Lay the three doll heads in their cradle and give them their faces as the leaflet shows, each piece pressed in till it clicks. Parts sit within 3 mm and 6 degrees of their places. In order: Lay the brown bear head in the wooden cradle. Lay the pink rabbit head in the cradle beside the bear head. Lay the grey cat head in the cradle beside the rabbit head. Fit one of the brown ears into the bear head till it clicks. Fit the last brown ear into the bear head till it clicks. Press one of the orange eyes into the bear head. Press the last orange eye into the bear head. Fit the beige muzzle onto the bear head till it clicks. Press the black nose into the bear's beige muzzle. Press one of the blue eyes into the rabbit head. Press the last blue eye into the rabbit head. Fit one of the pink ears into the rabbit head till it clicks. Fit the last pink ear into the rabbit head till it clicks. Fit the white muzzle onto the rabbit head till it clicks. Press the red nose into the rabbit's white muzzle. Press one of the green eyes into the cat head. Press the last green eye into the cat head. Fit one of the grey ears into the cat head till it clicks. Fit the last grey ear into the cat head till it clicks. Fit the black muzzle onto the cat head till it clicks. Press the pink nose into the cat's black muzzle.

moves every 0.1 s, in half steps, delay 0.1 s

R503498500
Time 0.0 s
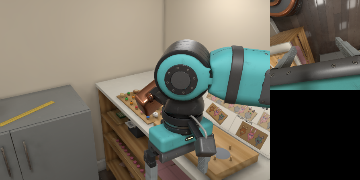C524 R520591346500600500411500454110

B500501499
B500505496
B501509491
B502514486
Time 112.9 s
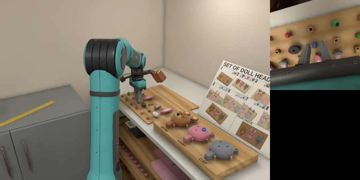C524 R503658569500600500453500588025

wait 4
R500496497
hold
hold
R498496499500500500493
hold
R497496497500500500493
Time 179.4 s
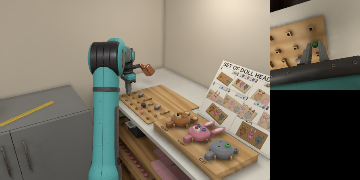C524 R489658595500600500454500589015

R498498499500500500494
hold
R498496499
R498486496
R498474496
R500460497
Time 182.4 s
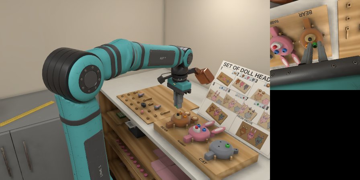C524 R550633496499600500453499588014

R568504387
R568504387
R570504389
R568504390
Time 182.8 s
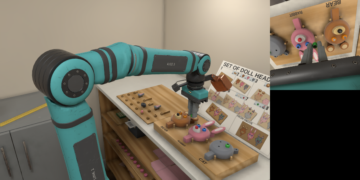C524 R562634476499600500453499588014

R568504390
R566504393
R561506402
R546510426
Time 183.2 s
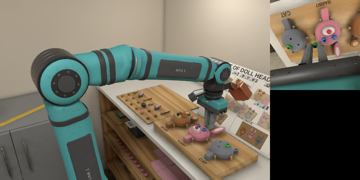C524 R574635457499600501453499588014

R531514452
R515510476
hold
R500500497
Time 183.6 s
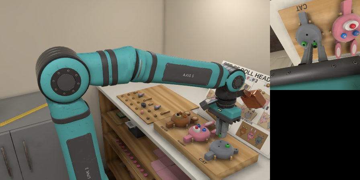C524 R580637449500600500453500588014

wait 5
R497498500
hold
hold
hold
R498508499
R498518499
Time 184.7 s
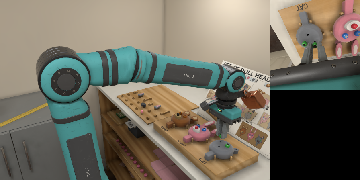C524 R579638449500600500453500588014

R500522500
R499522502
R499520502501500498500
R498520499
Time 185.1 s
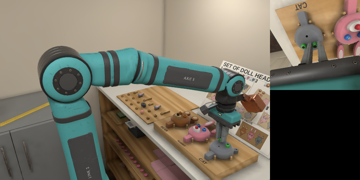C524 R580642449500600500453500588014

R498516499
R498514499
R498516499
hold
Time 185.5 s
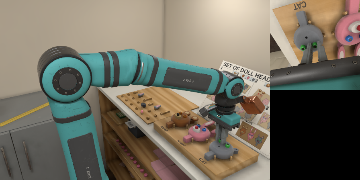C524 R580643449501600500453500588014

R498506499
R498500499
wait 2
R498498499500500500510
R498498499500500500507
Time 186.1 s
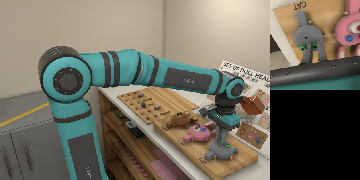C524 R580644449500600500453500588024

hold
hold
hold
R498490499
R498480499
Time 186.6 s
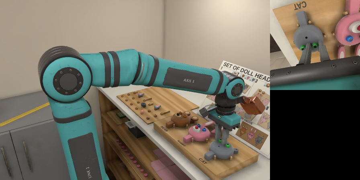C524 R580643449500600500453500588021

R498468499
R496462505
R485462524500502500500
R471470549500504500517
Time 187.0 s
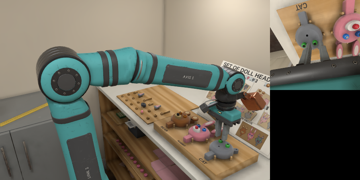C524 R579638450500600500453500588021

R455482577500508500500
R445490598500510500500
R439494611500510500500
R438496615502510501500
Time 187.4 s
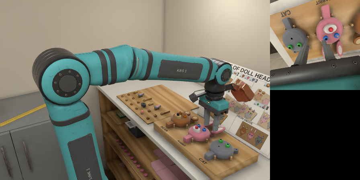C524 R570635466500600499458501591038

R436498614502510501500
R436498614502512501500
R436498614502512501500
R436500614502510501500
